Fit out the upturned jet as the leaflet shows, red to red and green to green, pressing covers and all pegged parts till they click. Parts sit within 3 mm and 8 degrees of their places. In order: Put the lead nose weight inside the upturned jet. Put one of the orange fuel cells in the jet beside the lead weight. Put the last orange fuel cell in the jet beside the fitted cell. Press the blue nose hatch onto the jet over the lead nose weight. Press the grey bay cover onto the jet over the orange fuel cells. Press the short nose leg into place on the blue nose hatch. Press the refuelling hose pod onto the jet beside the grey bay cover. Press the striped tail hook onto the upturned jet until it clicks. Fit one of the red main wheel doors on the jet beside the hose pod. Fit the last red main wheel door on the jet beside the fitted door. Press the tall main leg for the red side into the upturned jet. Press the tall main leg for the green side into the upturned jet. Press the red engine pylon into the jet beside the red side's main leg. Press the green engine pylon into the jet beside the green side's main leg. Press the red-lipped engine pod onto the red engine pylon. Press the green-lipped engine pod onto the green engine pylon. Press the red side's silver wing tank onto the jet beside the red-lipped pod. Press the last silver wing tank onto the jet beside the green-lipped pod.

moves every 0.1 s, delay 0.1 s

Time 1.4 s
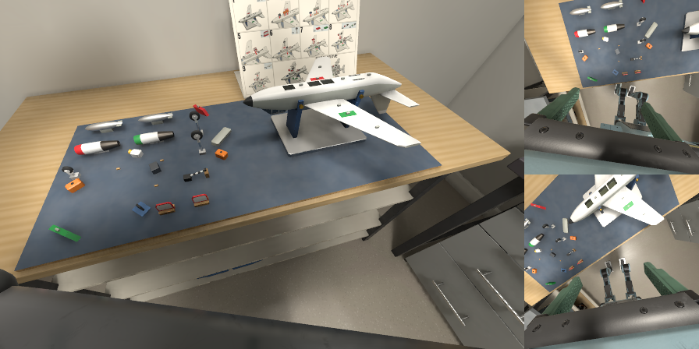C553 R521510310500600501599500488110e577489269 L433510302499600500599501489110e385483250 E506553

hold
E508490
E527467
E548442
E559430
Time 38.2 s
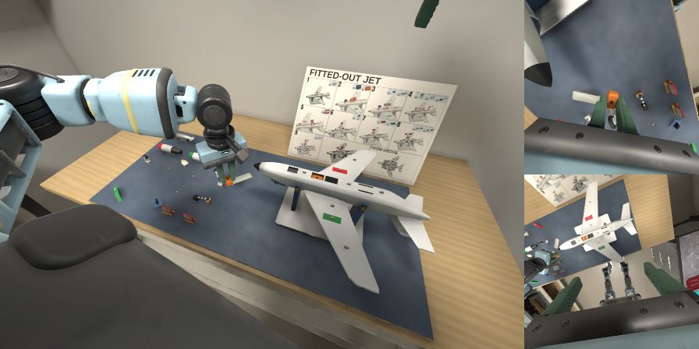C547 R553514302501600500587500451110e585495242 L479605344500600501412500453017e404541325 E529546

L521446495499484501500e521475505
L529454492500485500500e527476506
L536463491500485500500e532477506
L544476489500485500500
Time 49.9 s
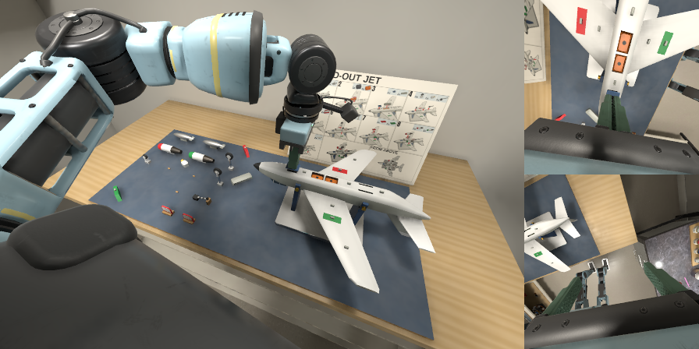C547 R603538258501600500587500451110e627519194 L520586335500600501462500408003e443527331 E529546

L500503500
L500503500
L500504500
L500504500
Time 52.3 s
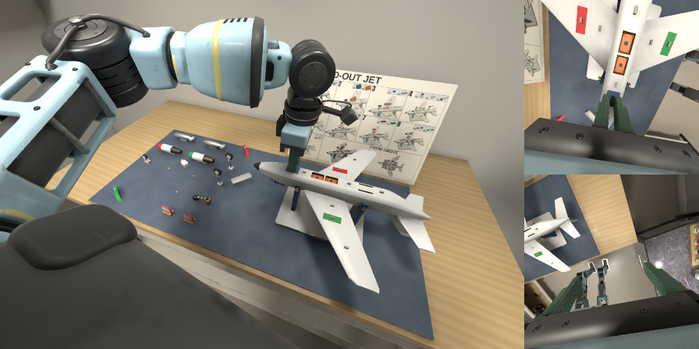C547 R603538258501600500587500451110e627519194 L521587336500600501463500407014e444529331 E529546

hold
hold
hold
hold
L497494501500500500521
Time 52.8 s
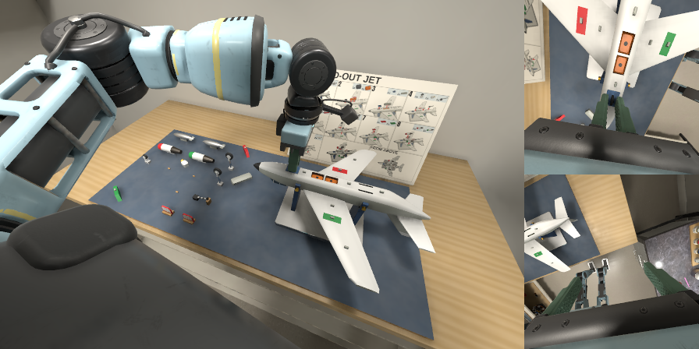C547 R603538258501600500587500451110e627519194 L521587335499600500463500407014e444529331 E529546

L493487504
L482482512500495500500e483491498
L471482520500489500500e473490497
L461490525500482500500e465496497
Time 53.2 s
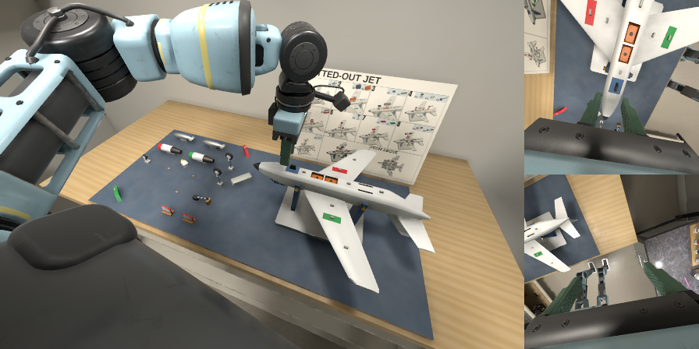C547 R603538258501600500587500451110e627519194 L515581339499600501468500405035e440526330 E529546

L456501529500477500500e463503497
L457515529500475500500e464510497
L461526526500475500500e471514498
L468538522500474500500e478517499
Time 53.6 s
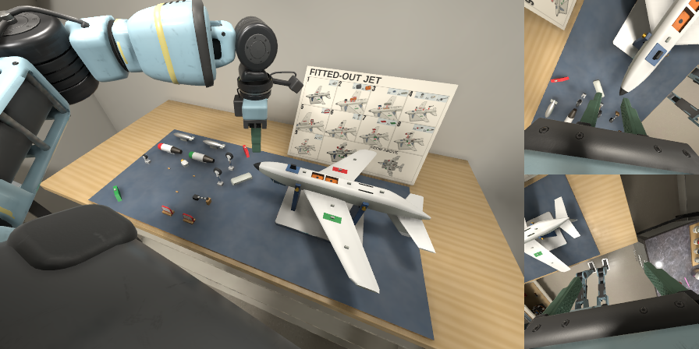C547 R603538258501600500587500451110e627519194 L497584352500600500502500400035e424527329 E529546

L474547517500474501500
L482549511500478501500
L490544507500482500500
L495537504500489500500
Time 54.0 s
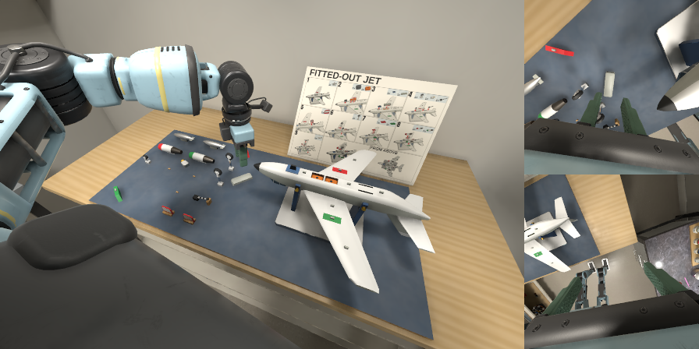C547 R603539258501600500587500451110e627519194 L487605358499600500537500407035e417536329 E529546

L497530502501495500500e503509502
L499521500
L500512500
hold
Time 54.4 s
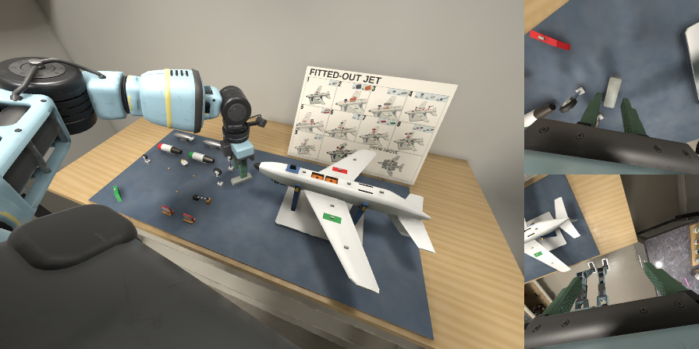C547 R603538258501600500587500451110e627519194 L486616359499600500545501411035e417541330 E529546

L500502500
hold
hold
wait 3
L500505500
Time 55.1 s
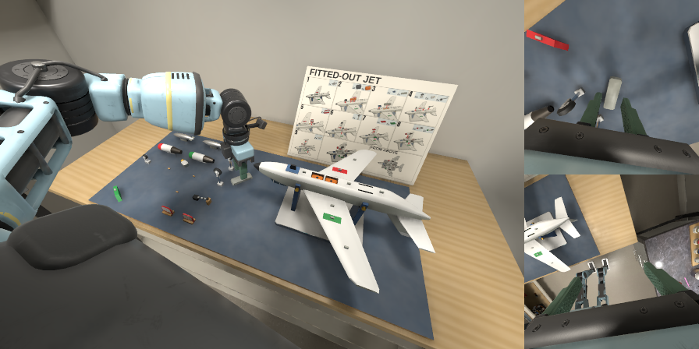C547 R603538258501600500587500451110e627519194 L486617359500600500544501410035e417542330 E529546

L501510500
L501512500
L500511500
L500509500
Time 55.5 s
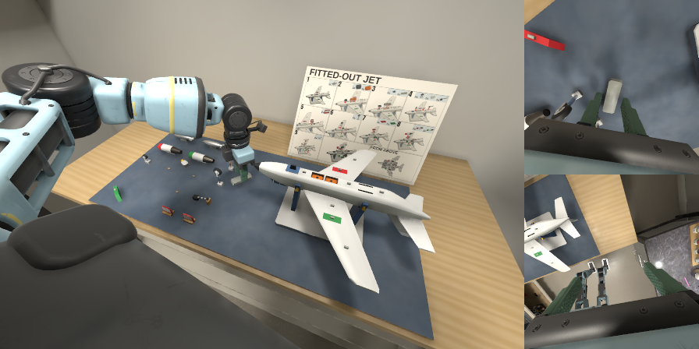C547 R603538258501600500587500451110e627519194 L486620359500600500544501410035e418543330 E529546

L500506500
L500503500
hold
hold
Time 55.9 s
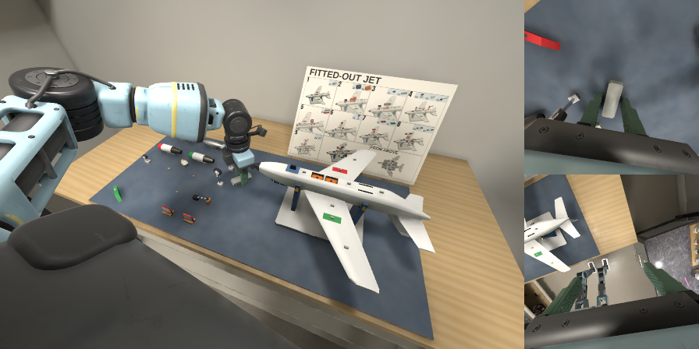C547 R603538258501600500587500451110e627519194 L486623359500600500544501410035e418545330 E529546

L500500500500500500465
hold
hold
hold
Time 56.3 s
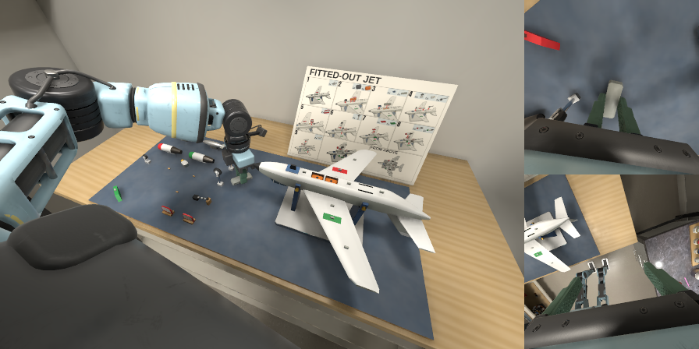C547 R603538258501600500587500451110e627519194 L486623359500600500544501410022e418545330 E529546

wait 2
L500493500
L500483500
L500470500500501500500
L501458499499503500500e495481497
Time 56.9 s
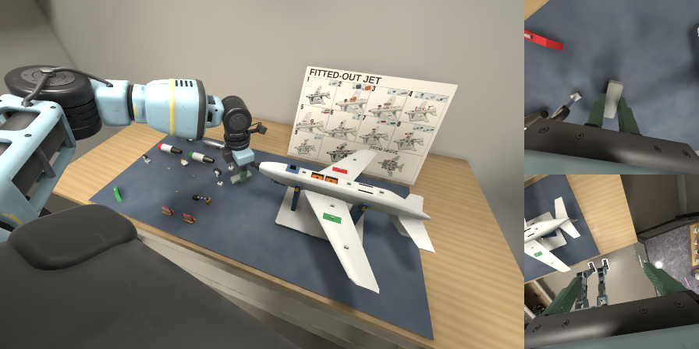C547 R603538258501600500587500451110e627519194 L486620359500600501544501410022e417543330 E529546

L503447497499509500500e499476498
L506441496500514500500e501476497
L510439495500517500500e504476497
L514441492500519500500e510476498
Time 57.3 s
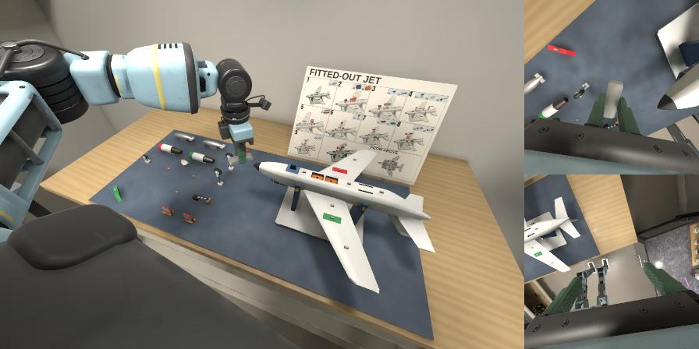C547 R603538258501600500587500451110e627519194 L487598358500600500533500406022e416534329 E529546

L520447489500519500500e516478499
L525456485500517501500e522480500
L531469482500515501500e527484501
L537483480500515500500e531489502
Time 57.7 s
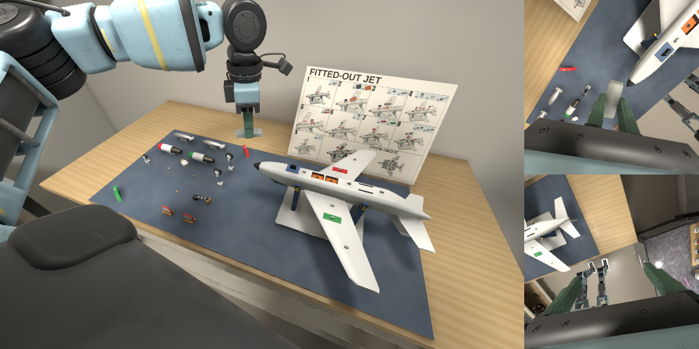C547 R603538258501600500587500451110e627519194 L496574353500600501505501400022e423524328 E529546

L543498476499516500500e535496503
L548509473500517500500e540500503
L549520472500518499500e541504502
L547523474500517499500
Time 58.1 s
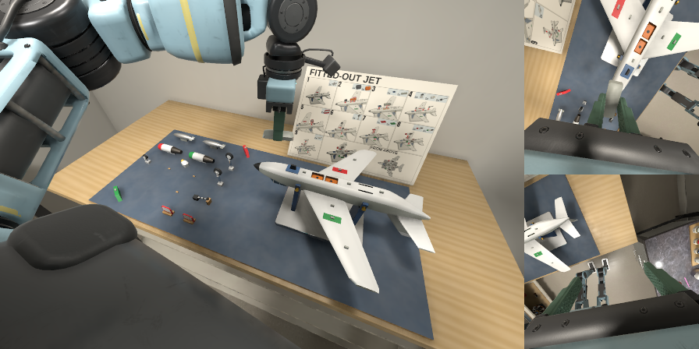C547 R603539258501600500587500451110e627519194 L514572343499600500481500402022e439522329 E529546

L540523478500511500500
L535520481500506499500
L528516484500503499500
L521512488
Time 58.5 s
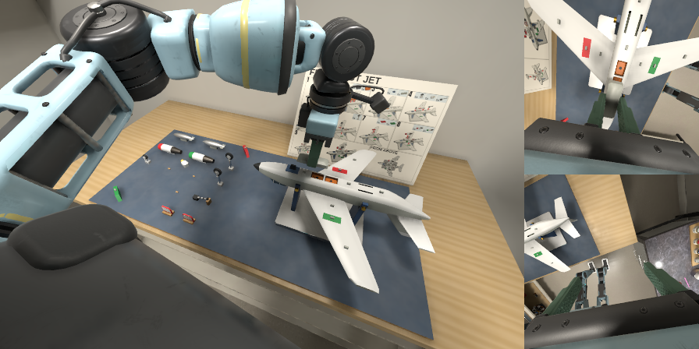C547 R603539258501600500587500451110e627519194 L532582332499600500463500407022e455526329 E529546

L512509493e512500497
L504509497e504500499
Le500503501
hold
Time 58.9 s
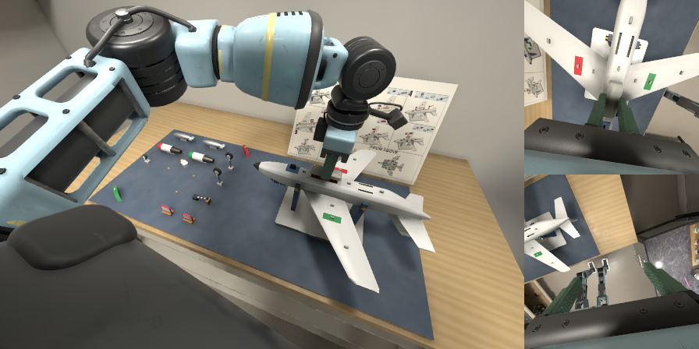C547 R603538258501600500587500451110e627519194 L538586328500600500462500407022e461527327 E529546

hold
hold
L500500500
hold
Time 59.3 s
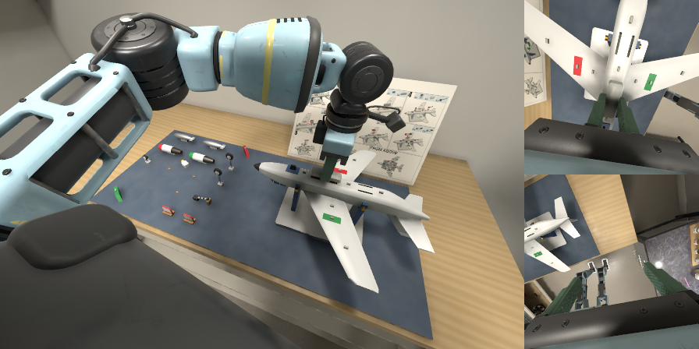C547 R603539258501600500587500451110e627519194 L538587328500600500462500407022e461528328 E529546

hold
L500501500
L500502500
L500503500500499500500
L500503500
L500503500
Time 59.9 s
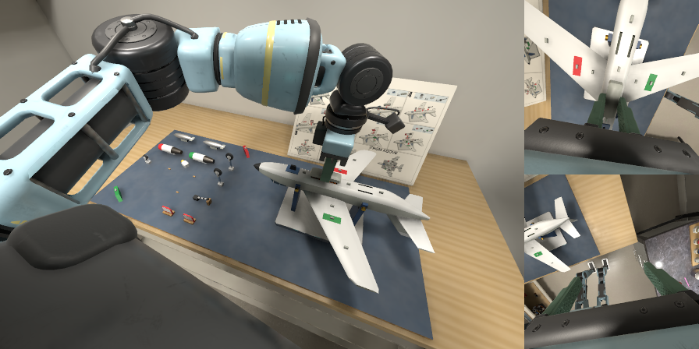C547 R603539258501600500587500451110e627519194 L538588328500600500463500407022e461529328 E529546

L500503500
L500504500
L500503500
L500502500
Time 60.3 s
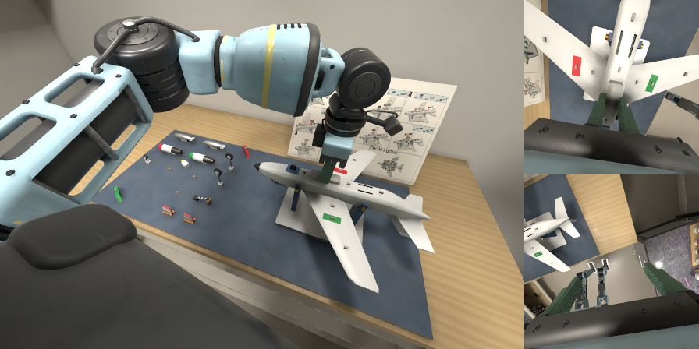C547 R603539258501600500587500451110e628519194 L538589328500600500463500407022e461529328 E529546

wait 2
L500505500
L500507500
L500510500
L500512500
hold
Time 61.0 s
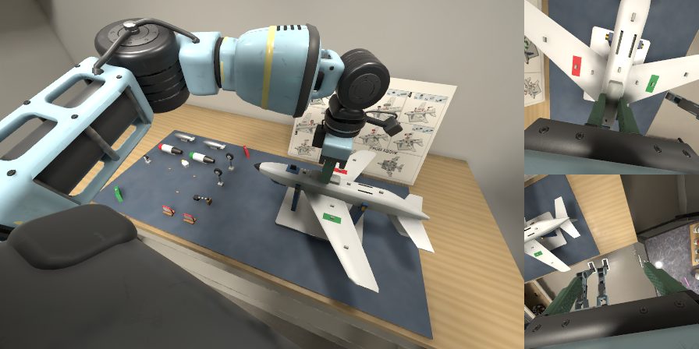C547 R603539258501600500587500451110e628519194 L539589329500600501463501407022e461530329 E529546

hold
L500507500
L500502500
L500500500
L500498500
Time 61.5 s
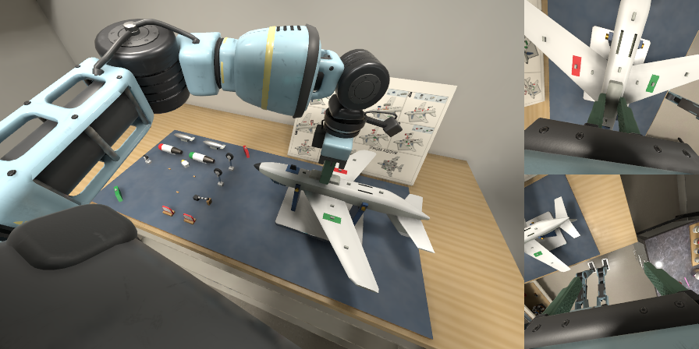C547 R603539258501600500587500451110e628519194 L538589329500600501463501407022e461530328 E529546

L500497500
hold
hold
L500497500500500500511
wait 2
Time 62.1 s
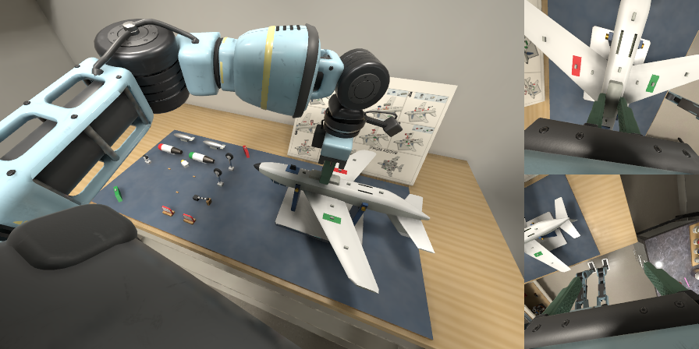C547 R603539258501600500587500451110e627519194 L538589329500600501463501407030e461530328 E529546

hold
hold
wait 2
L500494500
L499488500e498491498
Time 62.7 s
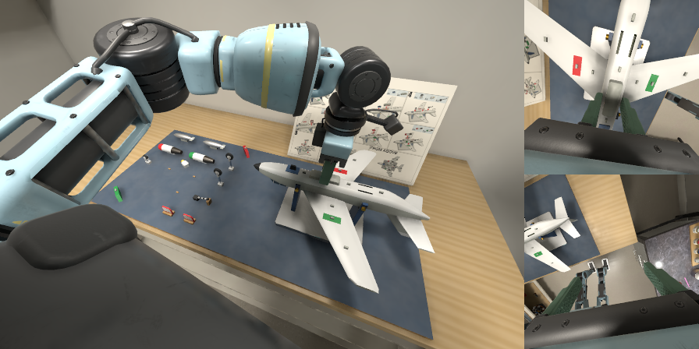C547 R603539258501600500587500451110e627519194 L538589329500600501463501407033e461529328 E529546

L491488503
L480491507
L466495514
L453499518e456499506
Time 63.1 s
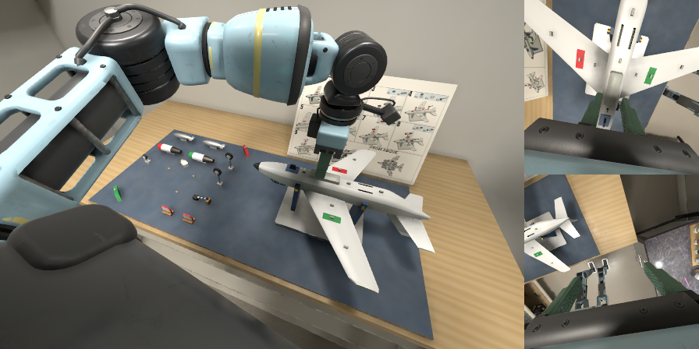C547 R603538258500600500587500451110e627519194 L534583330500600501463501407033e456526329 E529546

L445503521e448501504
L442505521e445505501
L440507522e445507497
L440507523
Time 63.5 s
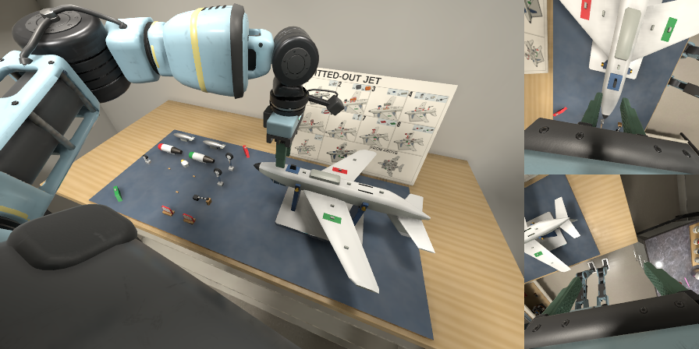C547 R603539258501600500587500451110e627519194 L511584339500600501463501407033e434527330 E529546

L441508522
L441510522
L441511522e456511485
L441510522e458508482
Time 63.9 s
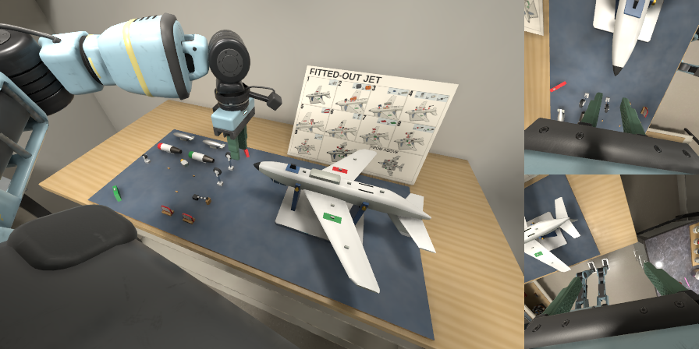C547 R603538258501600501587500451110e627519194 L485587349500600501463501407033e410532326 E529546

L441510522
L441512522
L441513523
L442513523500501500500
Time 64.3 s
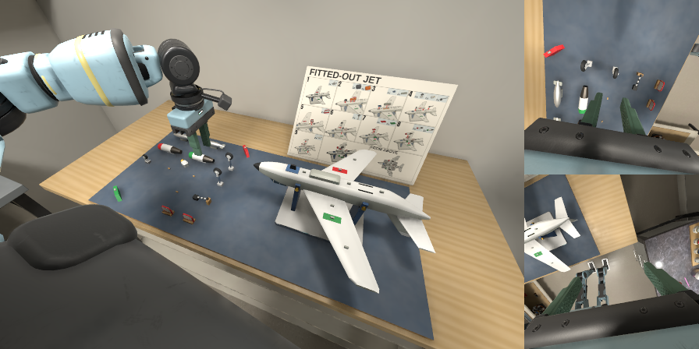C547 R603538258501600500587500451110e627519194 L458593360500600500463500407033e393538318 E529546

L442514522
L442514521e481507484
L442515521e485505487
L445516521e490504491
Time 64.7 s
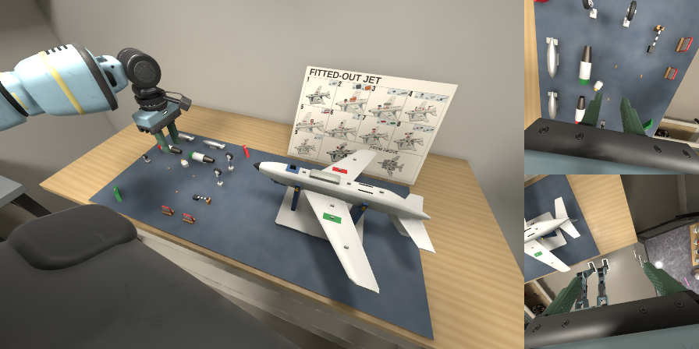C547 R603539258501600500587500451110e627519194 L432599370500600500462500408033e382543311 E529546

L450516520
L457515517
L466515513
L474514510
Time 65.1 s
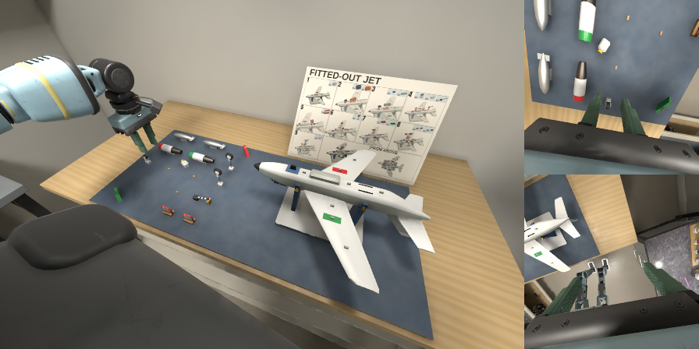C547 R603539258501600500587500451110e627519194 L410606379500600500462500408033e380545308 E529546

L484511507
L492509504
hold
L500501500
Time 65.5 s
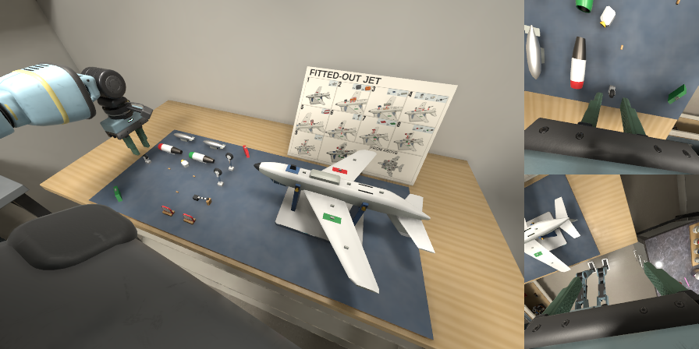C547 R603539258501600500587500451110e627519194 L402611382500600500462500408033e380546308 E529546

hold
hold
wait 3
L500506500
L501512499
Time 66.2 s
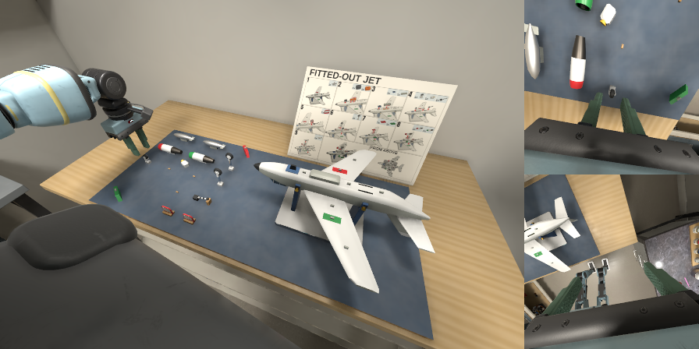C547 R603539258501600500587500451110e627519194 L402612382500600500462500408033e380546308 E529546

L501518499
L500521500
L500519500
L500514500
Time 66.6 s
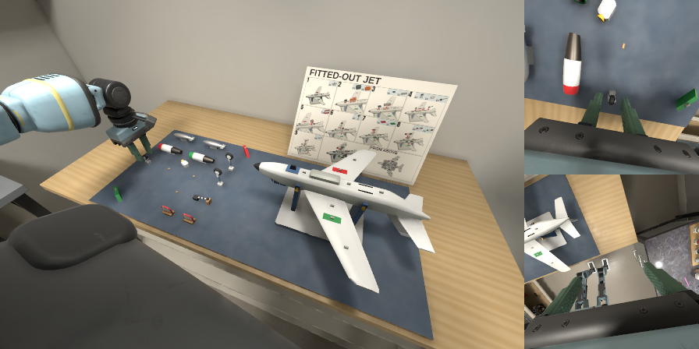C547 R603539258501600500587500451110e627519194 L402619382500600500462500408033e381548309 E529546

L499510500
L500507500
L500504500
hold
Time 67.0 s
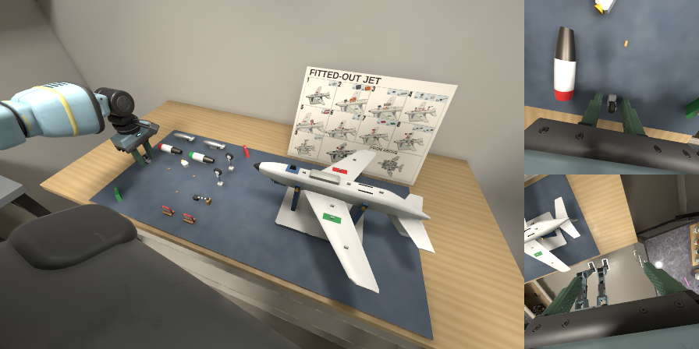C547 R603539258501600500587500451110e627519194 L402624382500600500462500408033e381549310 E529546

hold
hold
L500500500500500500467
hold
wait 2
